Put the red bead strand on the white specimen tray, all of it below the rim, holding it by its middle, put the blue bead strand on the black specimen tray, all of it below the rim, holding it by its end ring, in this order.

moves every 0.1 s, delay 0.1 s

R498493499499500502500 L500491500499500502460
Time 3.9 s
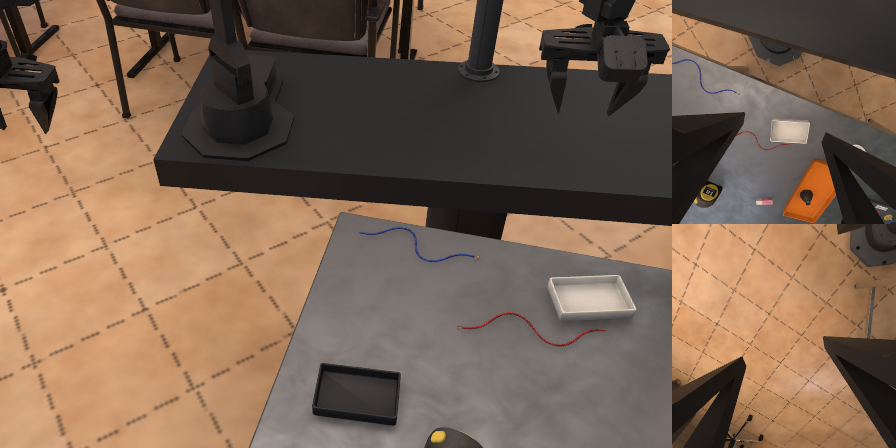C544 R381647455502600502599498487066 L587628438502600501599498487066

L498495495499499503460
L494502487499496503460
L490513474499493503490
L487526461499489503500
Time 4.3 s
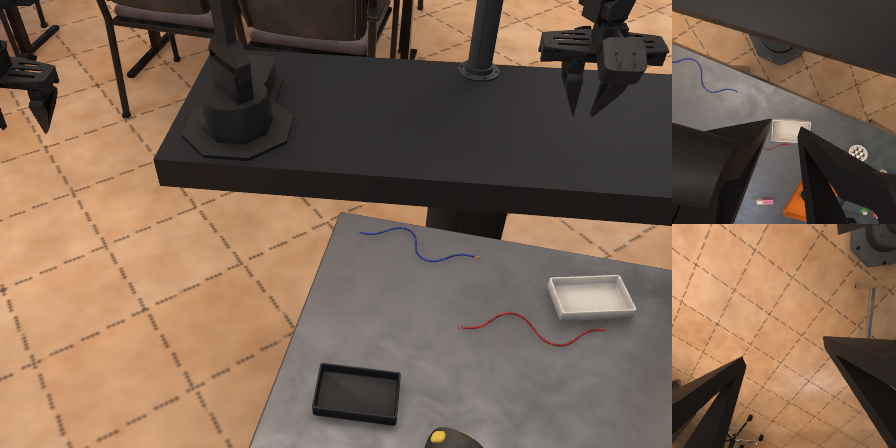C544 R381647455502600502599498487066 L586630437501600501599499488023

L485533451499487503500
L484537447499486503500
L484538446499486503500
L483539446499486503500
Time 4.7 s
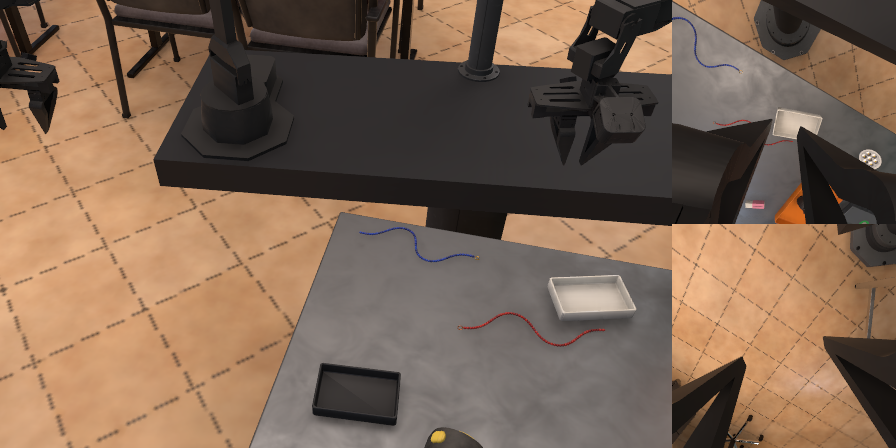C544 R381647455502600502599498487066 L582642423501600501600499501023

L482538446499486503500
L481538445499486503500
L482538446499485503500
L483539448499485503500
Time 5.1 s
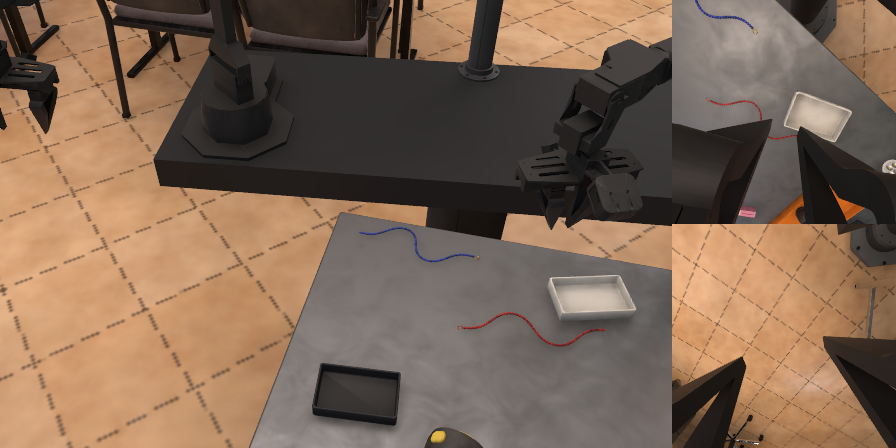C544 R381647455502600502599498487066 L577658407501600502599499515023

L485542455499486503500
L487544464498486503500
L491542476499488503500
L495535487499491502500
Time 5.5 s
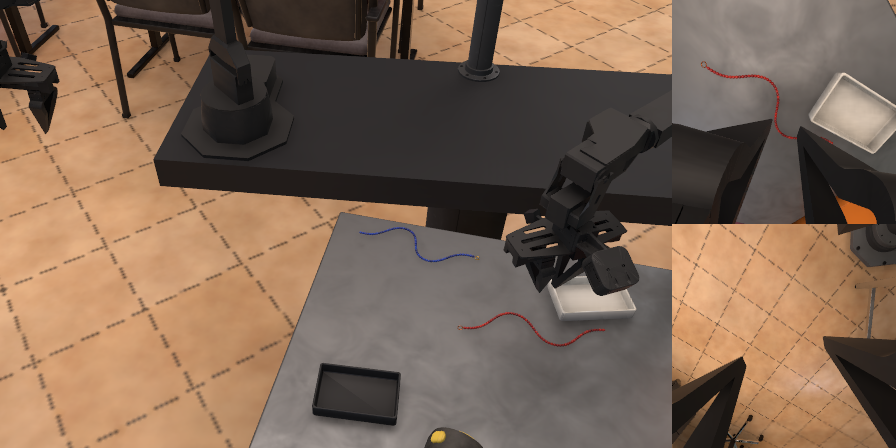C544 R381647455502600502599498487066 L573674394501600503595499531023

L497522494499494502500
L498510497
hold
L499496498
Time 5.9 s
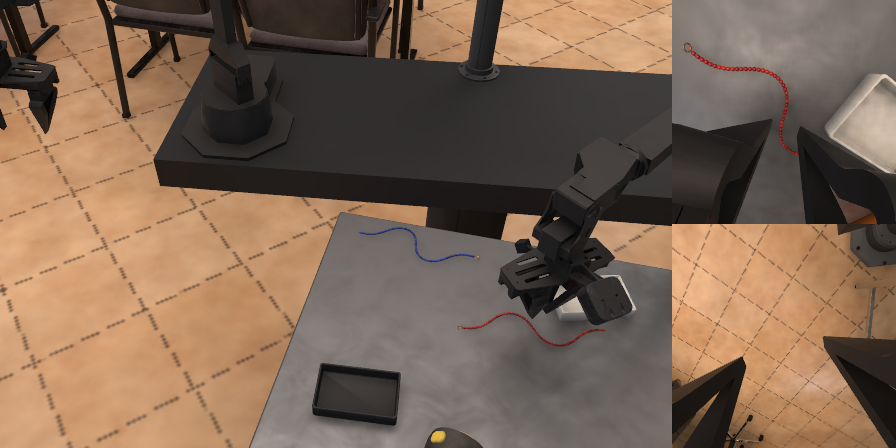C544 R381647455502600502599498487066 L572683393500600502593499536023

hold
L499498498
L499504497500501502500
L499509496
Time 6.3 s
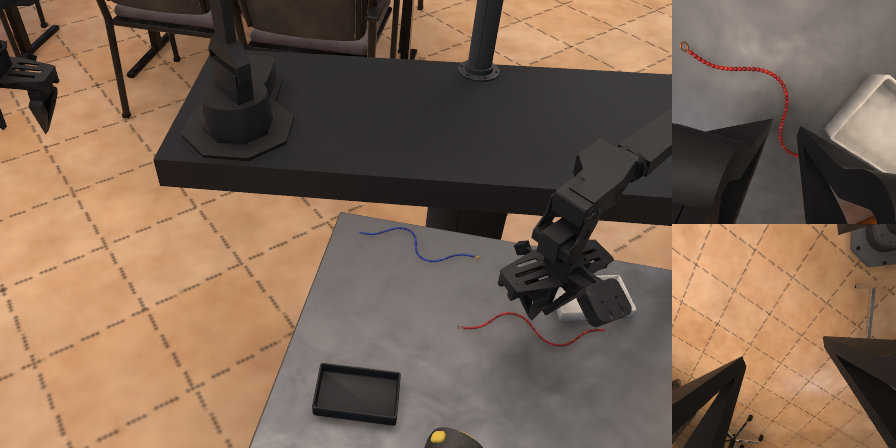C544 R381647455502600502599498487066 L572684393500600502593499537023

L500512496
L500512496
L500511496
L499507497
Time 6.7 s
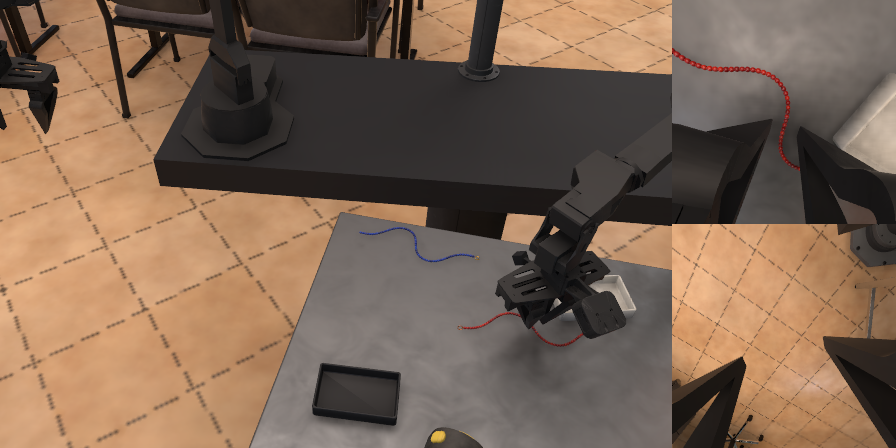C544 R381647455502600502599498487066 L572690393499600503593499536023

L499502497
hold
hold
L499498497499500501478
hold
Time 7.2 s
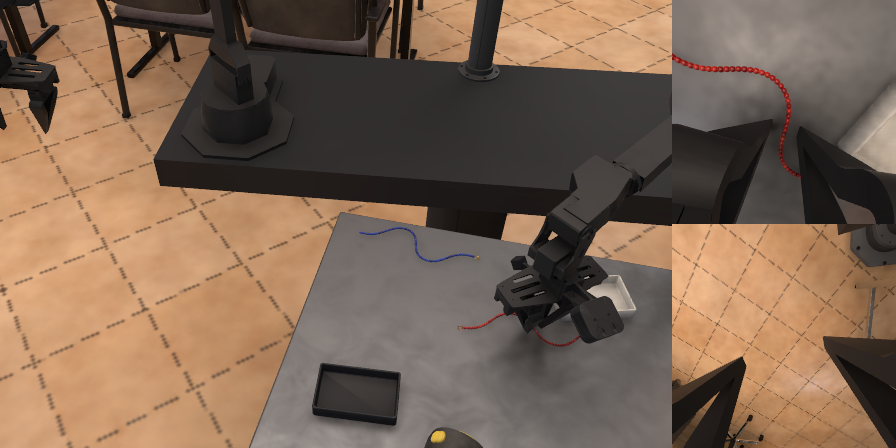C544 R381647455502600502599498487066 L572691392499600503593500536022

hold
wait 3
L497481495498500502507
L495465493497500504500
L495453493496500505507
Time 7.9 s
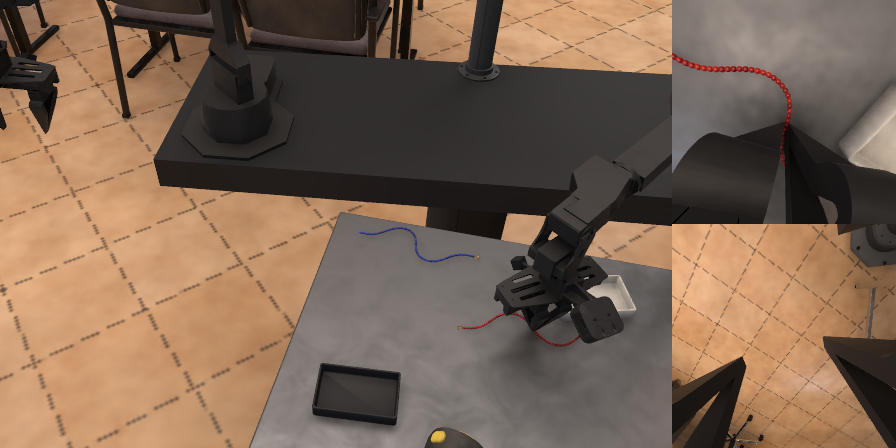C544 R381647455502600502599498487066 L572691392499600503593500536003

L496441493
L498428494495499506500
L501420496
L506418500496499505500
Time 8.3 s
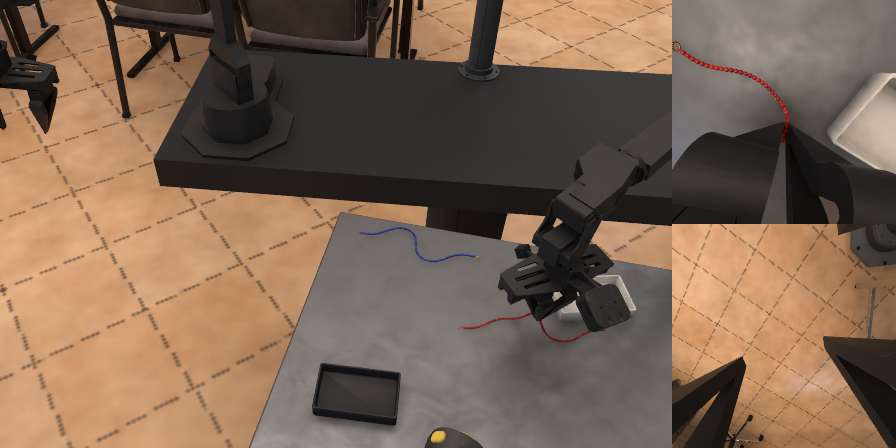C544 R381647455502600502599498487066 L573684393499600503594500535003

L512418503497499504500
L518421507
L525428511497500503500
L530438515
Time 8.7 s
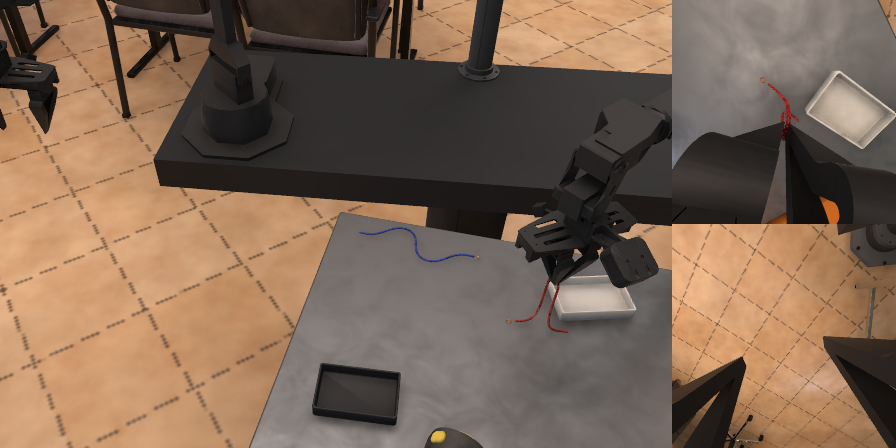C544 R381647455502600502599498487066 L576665395499600503593500536003

L534447517
L534459518
L533468517498500503500
L527476514
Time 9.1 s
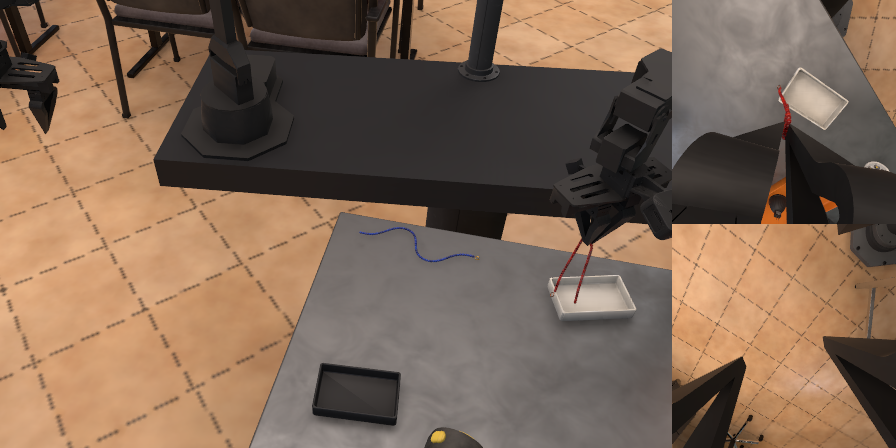C544 R381647455502600502599498487066 L585653400499600502594500535003

L521481511
L513484506
L507485503
hold
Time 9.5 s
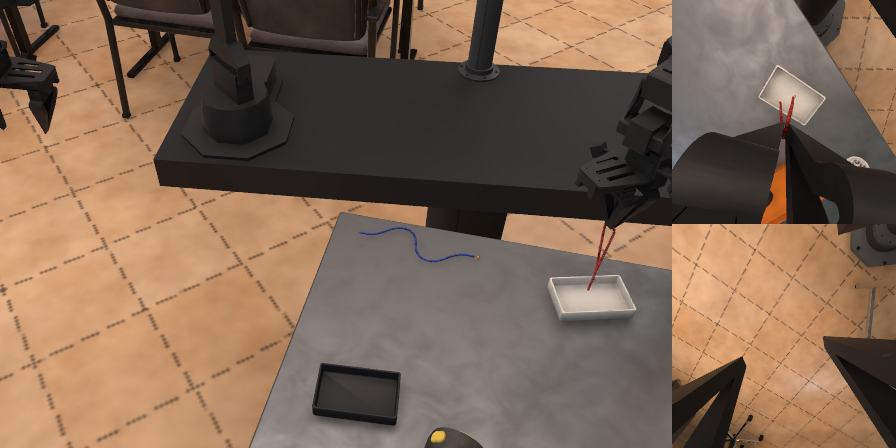C544 R381647455502600502599498487066 L593651404499600503594500535003

hold
hold
hold
L500497499498500502500
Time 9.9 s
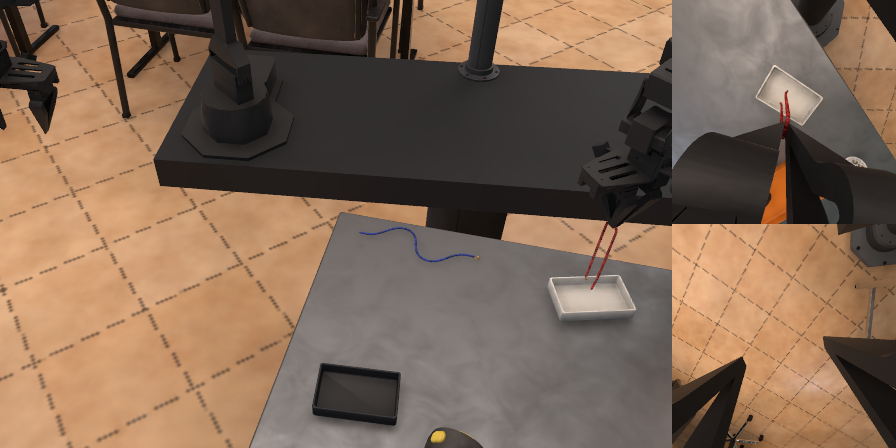C544 R381647455502600502599498487066 L593651405499600503594500535003

L499510500499500501500
L500520499
L502527499
L504533499
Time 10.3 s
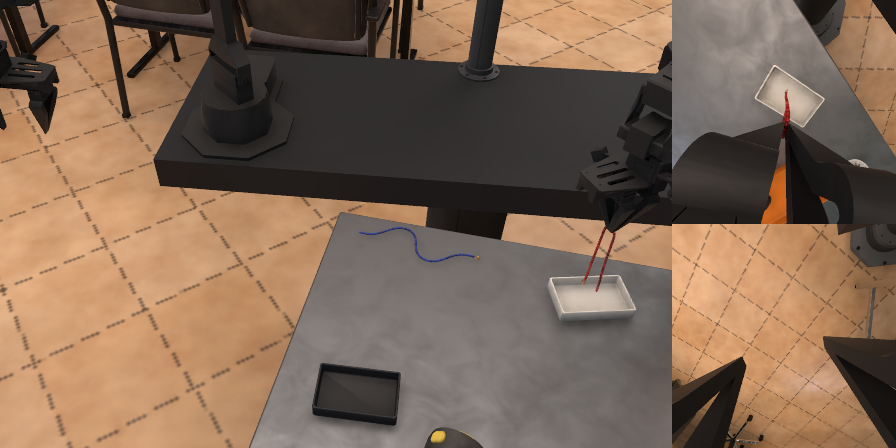C544 R381647455502600502599498487066 L593654405499600503594500535003

L507535499
L510537498
L512537498
L513537498
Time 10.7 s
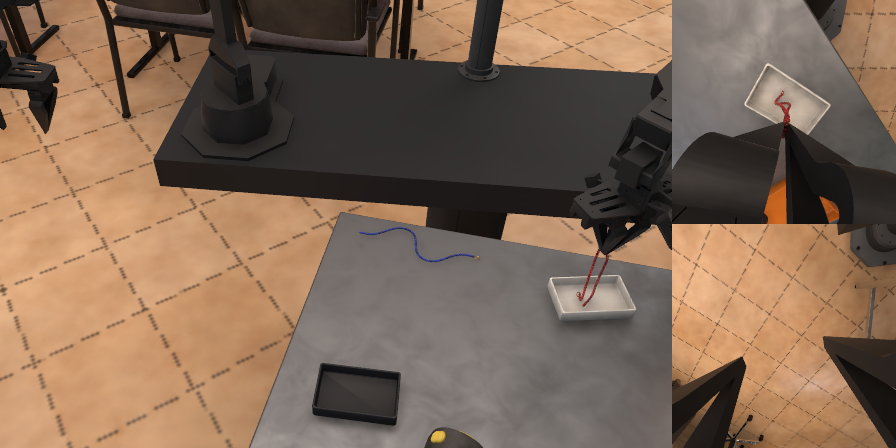C544 R381647455502600502599498487066 L595666405499600503594500535003

L512535498
L510530498500500501500
L506525498
L504520498
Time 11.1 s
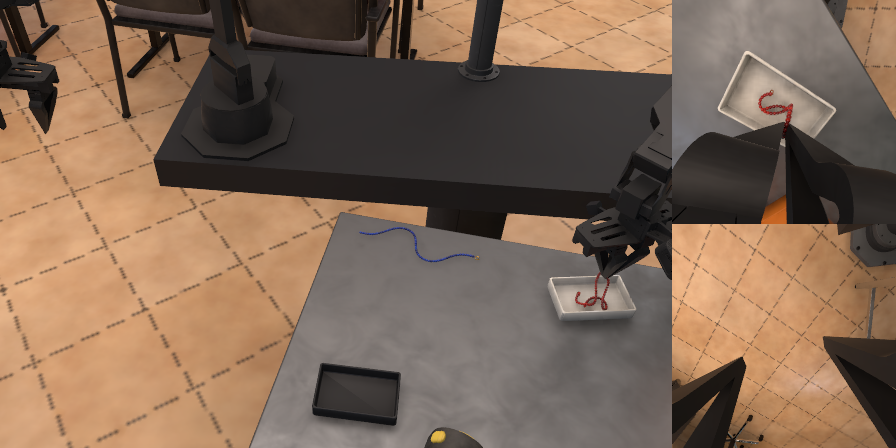C544 R381647455502600502599498487066 L599679405499600503594500535003

L501517498
L501511498
hold
L500499498
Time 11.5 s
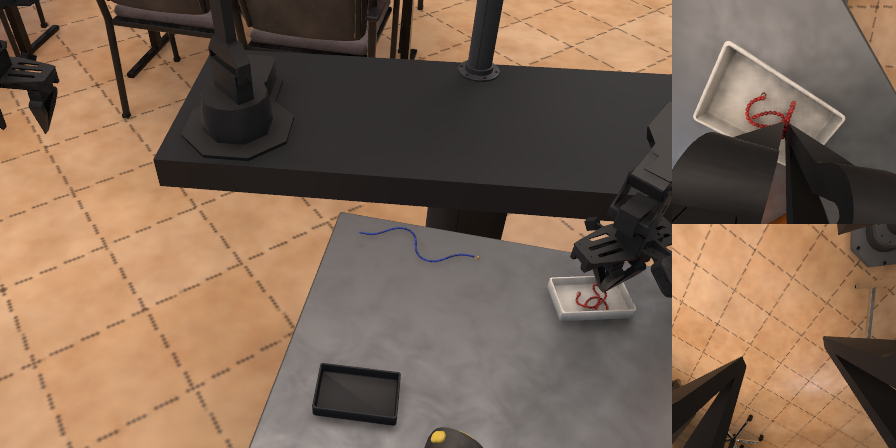C544 R381647455502600502599498487066 L600686405499600503594500535003

hold
hold
L500496498499499501516
hold
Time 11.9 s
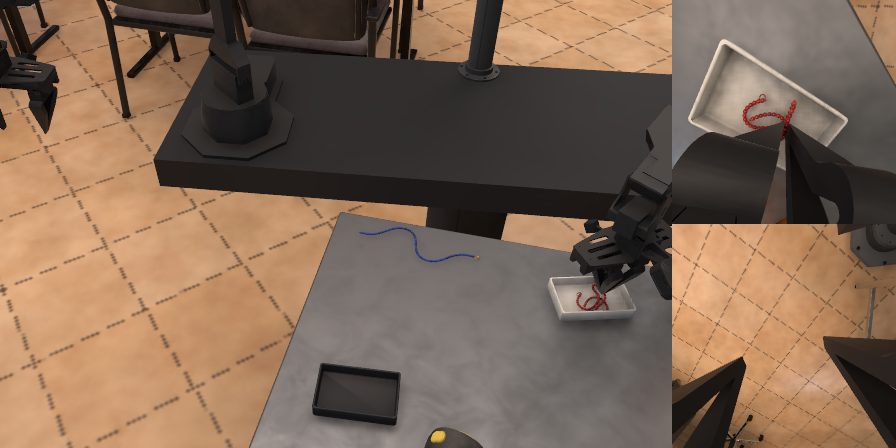C544 R381647455502600502599498487066 L600686405499600503594500535003

hold
hold
hold
hold
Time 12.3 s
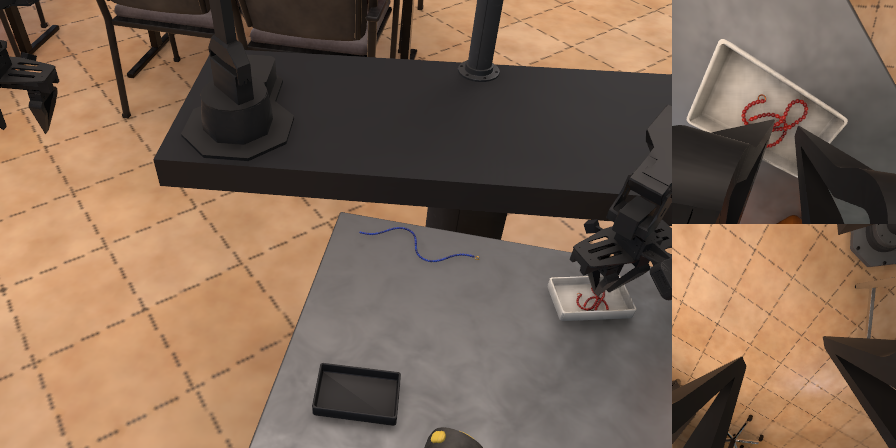C544 R381647455502600502599498487066 L600687405499600503594500535019

R509493497498499502460 L496479495498500502500
R521492495497497503460 L494463493497500504500
R539494493497493503475 L494447493
R554497490497490503500 L493434492495500505540
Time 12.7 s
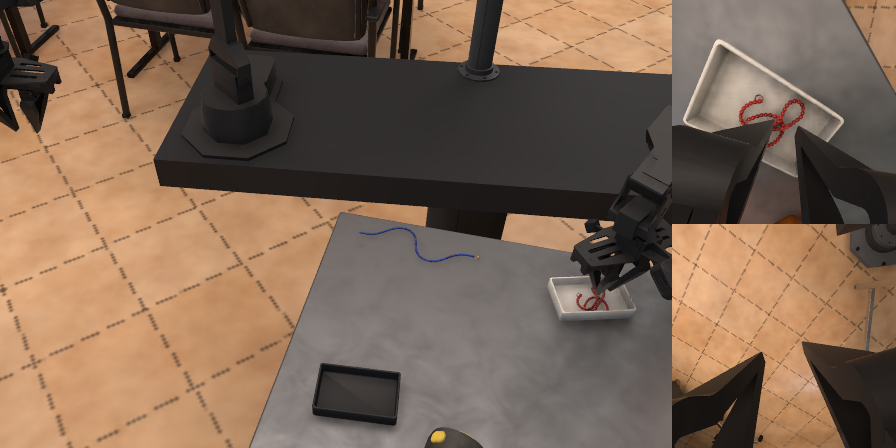C544 R383647455502600502599498487026 L600686406500600504594498535019

R565501489497488503500 L497427493496499505540
R570504488498487502500 L502423496496499504540
R572505489498486502500 L507422498496499504514
R572506489498486501500 L511424501
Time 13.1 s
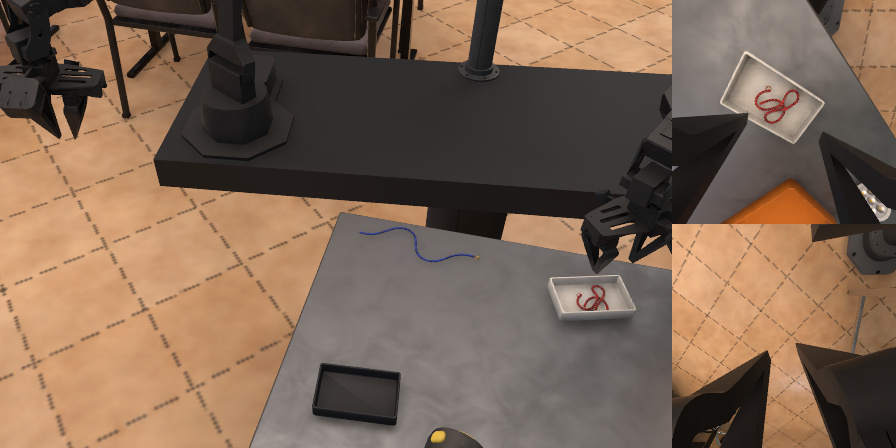C544 R401649452501600501600499499023 L600670406499600503594500535061

R572506490498487501500 L511434501
R572506489498487501500 L508446500
R572506489498487501500 L504461498
R572507489498486501500
